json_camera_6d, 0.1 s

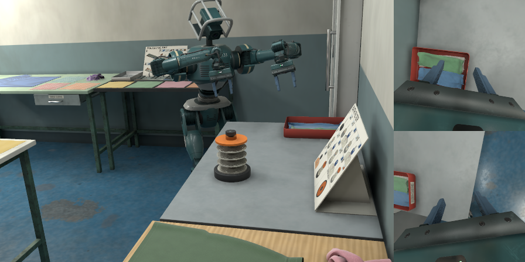R 138 -196 2160, 19 98 2, -98 19 -4, 70. L 445 -220 2079, 16 98 -11, -89 19 42, 70. Base. Camera 712, -6 -95 -31
{"right": {"position": [0.138, -0.196, 2.160], "rotation": [0.040, 0.013, -0.999, -0.981, 0.189, -0.037], "gripper": 0.070}, "left": {"position": [0.445, -0.220, 2.079], "rotation": [-0.433, -0.034, -0.901, -0.887, 0.194, 0.419], "gripper": 0.070}, "base": [0.000, 0.000, 0.000]}

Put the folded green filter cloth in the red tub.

{"right": {"position": [0.138, -0.196, 2.160], "rotation": [0.040, 0.015, -0.999, -0.981, 0.189, -0.036], "gripper": 0.070}, "left": {"position": [0.410, -0.236, 2.078], "rotation": [-0.450, -0.051, -0.892, -0.887, 0.141, 0.440], "gripper": 0.070}, "base": [0.000, 0.000, 0.000]}
